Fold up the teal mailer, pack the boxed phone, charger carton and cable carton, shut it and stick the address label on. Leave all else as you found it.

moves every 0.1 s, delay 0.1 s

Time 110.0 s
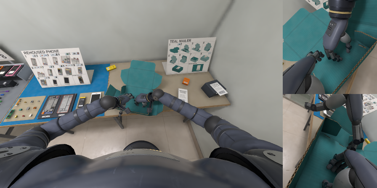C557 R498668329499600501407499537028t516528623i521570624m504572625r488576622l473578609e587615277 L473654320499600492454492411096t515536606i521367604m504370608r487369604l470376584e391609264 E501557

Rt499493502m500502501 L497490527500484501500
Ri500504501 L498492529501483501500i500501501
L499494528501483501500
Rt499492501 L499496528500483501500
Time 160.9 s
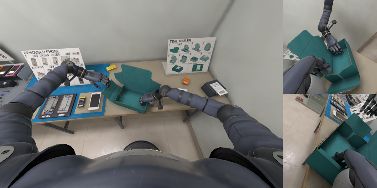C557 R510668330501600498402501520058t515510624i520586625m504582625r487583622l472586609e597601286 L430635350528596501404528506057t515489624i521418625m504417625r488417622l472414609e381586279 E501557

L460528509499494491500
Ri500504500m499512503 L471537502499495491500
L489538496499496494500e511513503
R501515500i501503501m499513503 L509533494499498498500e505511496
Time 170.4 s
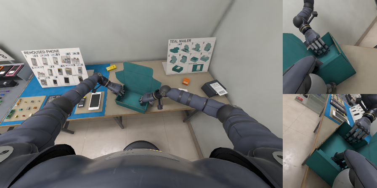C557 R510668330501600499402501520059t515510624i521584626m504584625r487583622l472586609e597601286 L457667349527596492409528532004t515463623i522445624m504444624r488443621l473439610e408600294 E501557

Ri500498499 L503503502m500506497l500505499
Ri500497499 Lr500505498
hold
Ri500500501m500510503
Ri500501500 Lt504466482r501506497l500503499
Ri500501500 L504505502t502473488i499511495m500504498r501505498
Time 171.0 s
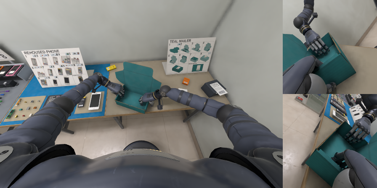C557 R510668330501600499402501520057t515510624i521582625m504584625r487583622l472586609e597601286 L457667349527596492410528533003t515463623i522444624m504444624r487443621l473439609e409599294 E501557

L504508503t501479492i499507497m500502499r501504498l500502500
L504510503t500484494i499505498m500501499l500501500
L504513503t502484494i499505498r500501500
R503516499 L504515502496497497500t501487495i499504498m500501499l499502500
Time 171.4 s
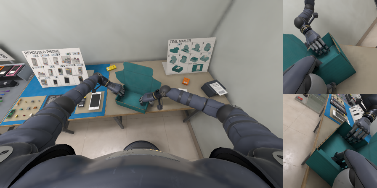C557 R510668331501600499402501520058t515510624i521583625m503584625r487583622l472586609e597601287 L457667350528596492410529532004t515463623i521444624m504443624r488442621l473437609e410600295 E501557

Rm501508503 L504516501494497499500t501488497i499503499m500501500r500501500l499501500
R502517499 L504518501493498500500t500489497i500502499
L503518500492498500500t500489497m501500500
R503517499 L502518499492497501500t500489497l499502500
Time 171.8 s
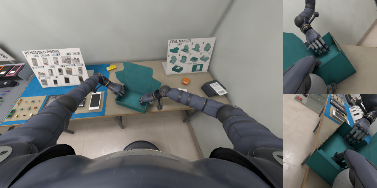C557 R510668331501600500402501520058t515510624i521582625m504584625r487583622l472586609e597602287 L457668350527596490410529532006t516464623i521444624m504443624r488442621l474434609e413600297 E501557

L502519498491498501500i500501500l499502500
Rm501508503 L502520498491498501500t500490498l499502500
Rm501507504 L502521498m499500500l499501500
L502522498
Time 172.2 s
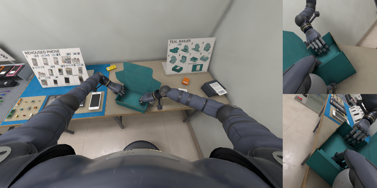C557 R509668331501600500402501520058t515510624i521583625m503584625r487583622l472586609e597602287 L457668351526596487409529531006t516464623i521443624m505442624r488442621l474432609e415599299 E501557

Ll498501500
Rm502507503 L502522497t500491498l498501500
Rm502507503 Ll498501500
R503518499 Ll498501500
Rm502506503 Ll499501500
R503518499
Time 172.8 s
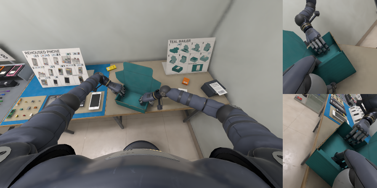C557 R509668331501600500402501520058t515510624i521583625m504584625r487583622l472586609e597602287 L457669351526596487409528531006t516463623i521443624m504442624r488442622l474428609e415599300 E501557

Ll499501500
Lt500493498l499501500
L502519497494497501500t500497500i500501500r500501500
L502514498495497502500t500501500i500499500m500499500r500499500l500501500
L502510499496497502500t500502500i500498500m500498500r500498500l500499500
L502505499497498502500t500503500i500497500m500497500r500497500l500498500
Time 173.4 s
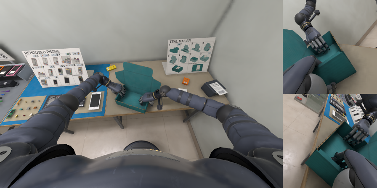C557 R509668331500600500402500520058t515510624i521583625m504583625r487583622l472586609e597602287 L457668351525596488408527530006t516463623i521442625m504442624r488441622l474426609e414599298 E501557

L502500500498498503500t500504501i500496500m500496500r500496500l500496500
L501496501499498503500t499512502i500489501m500489501r500492500l500494500
Rm500507503 L501484502500499503500t499515502i500489501m500489501l499492500
R505517497 L500470503501500503500t499511501i500491501r500494500l499497500
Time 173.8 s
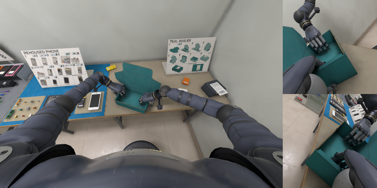C557 R509668330500600499402500520057t515510624i521582625m505583625r487583622l472586609e597602285 L457667349520597488406523527018t516469623i521437625m504436624r488436622l474422609e410599295 E501557

Ri500501501m499507504 L499460503500499502500t500504500m500496500r500493500l499502500
Rm499507504 L499457502t500497500i500501500m500502500r500498500l500509500e480484498
L500460498500495499500m500502500l500509500e476486492
L500465494500490497500e472492483
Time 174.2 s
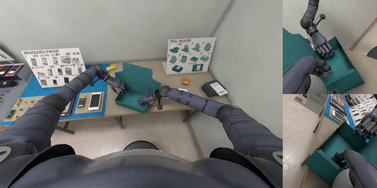C557 R509668330500600499402500520057t515510624i521582626m505583625r487583622l472586609e597601286 L457651350517598489406519527035t515479624i521428626m504428625r488428622l472421609e401594294 E501557

R504517497m499508503 L500470491500486495500e471495477
Ri501502500 L501473490500483495500
L501474490500482494500
L502474490500482494500
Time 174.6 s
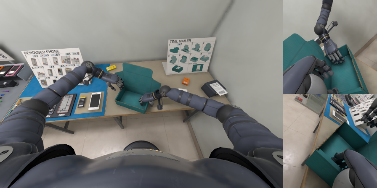C557 R509668330500600499402500520057t515510624i520582626m504583625r487583622l472586609e597602286 L458636345524597495403524507031t515476624i521430626m504430625r488430622l472428609e389591284 E501557

L502474490500482494500
L502474490500482494500
Ri501501499 L502475491500483495500
Rm499508503 L503475492500483495500
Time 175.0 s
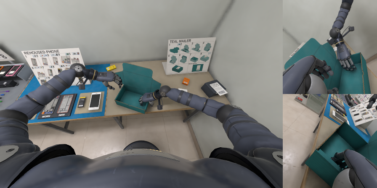C557 R509668330500600499402500520058t515510624i521583626m504583625r487583622l472586609e597602286 L459623340533594503407533481031t515476624i521430626m504430625r488430622l472428609e378586272 E501557

L506476498500482495500
Ri499500500 L510477507501482496500
L516478518501483496500
Ri499499500 L522479527502483497500
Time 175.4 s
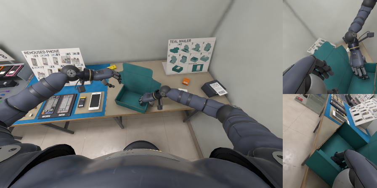C557 R509668330500600499402501520058t515510624i522584625m504583625r487583622l472586609e597602286 L462612339536592514418539458031t515476624i521430626m504430625r488430622l472428609e372580266 E501557

L526481535502482498500
L528482540502482498500
Rm500509503 L529482543502482498500
L529482543503482498500
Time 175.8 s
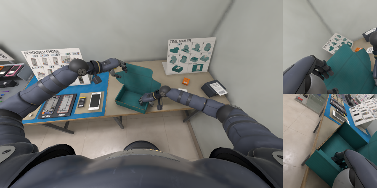C557 R509668330500600499402501520058t515510624i521583625m504583625r487583622l472586609e597602286 L473602353535590526433543440031t515476624i521430626m504430625r488430622l472428609e379584276 E501557

Ri500500501m500509504 L529482543503481498500
L529483543502481498500
Ri500499501 L520488531501487499500
L508497514
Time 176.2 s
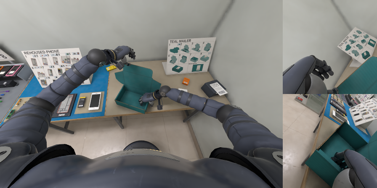C557 R509668330500600499402501520058t515510624i521583625m504583625r487583622l472586609e597602286 L484594368530588537451548427031t515476624i521430626m504430625r488430622l472428609e398592292 E501557

R504516498i500499500m500509503
hold
L499502503
hold
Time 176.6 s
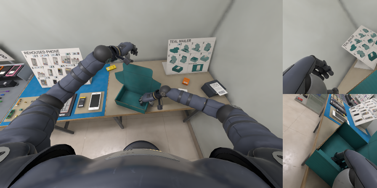C557 R509668330500600499402501520058t515510624i521583626m504583625r487583622l472586609e597602286 L487592374527587540457548424031t515476624i521430626m504430625r488430622l472428609e402592295 E501557

L500504501501500500500
L499512494502500500500
L499519487503500500500e491511486
Rm499509503 L499521485504501500500e490512483
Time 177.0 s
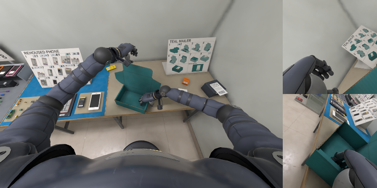C557 R509668330500600499402500520058t515510624i521584626m504583625r487583622l472586609e596602285 L487594372527587542457550425031t515476624i521430626m504430625r488430622l472428609e401594293 E501557

L499525486503501501500t501500501i500506500m500505500r500505500l500505500
Ri500498499 L501529492t502505503
L502530497t503509505i500506500m500505500r500505500l500505500
R504517499 L503526501t504514507i500506500m500505500r500505500l500505500
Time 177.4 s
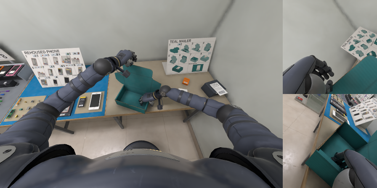C557 R510668331501600499402501520058t515510624i521583625m504583625r487583622l472586609e597602286 L486598367527584548456555429003t511452617i521434626m504433625r488433622l472431609e398598287 E501557

Ri500501500 Lt505518509i500506500m500505500r499505500
Ri500501501 L504519502t505519510i500506500m500505500r500505500l500504500
Rm500510504 Lt505519510i500506500m500506500r500506500l500504500
Ri500501501 Lt505518510i500503499m501507499r500506500l500504500
